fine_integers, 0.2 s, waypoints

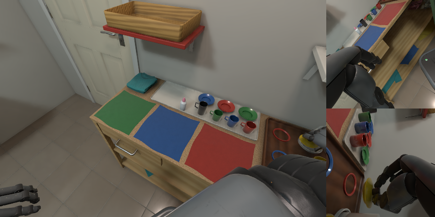R 90 -672 127, 29 -66 -69, 96 22 19, 3, tips 17 34 123, 25 60 124, 6 45 64, -14 42 56. L 311 280 183, 1 0 -100, -17 99 0, 96, tips 17 13 122, 29 -106 123, 6 -107 125, -18 -107 121. Base. Head -28 48. Camera 119 -37 604, 59 -31 -74, -47 -88 0
8999,-67190,12716,15532,17955,-4356,252,1655,3356,12299,2467,5990,12430,560,4526,6352,-1353,4243,5610,31141,28007,18281,-2626,31244,-17,9600,1689,1265,12196,2906,-10599,12349,560,-10691,12459,-1799,-10702,12099,0,0,0,-4899,8386

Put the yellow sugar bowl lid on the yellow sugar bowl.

4869,-67403,12156,15859,17701,-4530,0,1988,4550,11916,2366,4874,12011,560,4448,6414,-1336,4200,5632,31151,28019,18279,-2625,31244,-16,9600,1684,1264,12196,2906,-10598,12349,560,-10690,12459,-1799,-10702,12099,0,-1,-2,-4881,8384
